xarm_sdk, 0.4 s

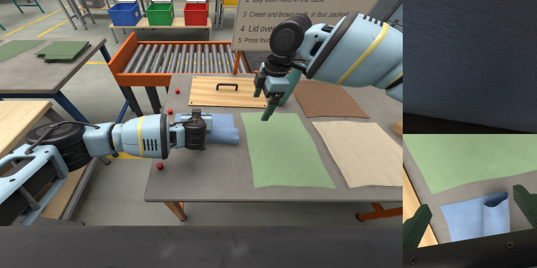R 577 -205 141, -1 0 -100, -100 1 1, 110. L 628 16 39, 87 -2 -50, 2 100 -1, 71. Base. Head 0 53. Camera 197 0 477, 60 0 -80, 0 -100 0
right.set_servo_cartesian([576.8, -204.9, 140.8, 179.6, -0.3, -90.7])
right.set_gripper_position(849)
left.set_servo_cartesian([627.7, 15.6, 38.7, -179.3, 60.0, 179.3])
left.set_gripper_position(546)
base.move(0.0, 0.0, 0.0)
head.move(0.1, 53.0)

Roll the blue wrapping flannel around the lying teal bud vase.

right.set_servo_cartesian([576.8, -205.0, 141.1, 179.7, -0.3, -90.7])
left.set_servo_cartesian([607.0, 15.6, 74.8, -179.3, 60.4, 179.3])
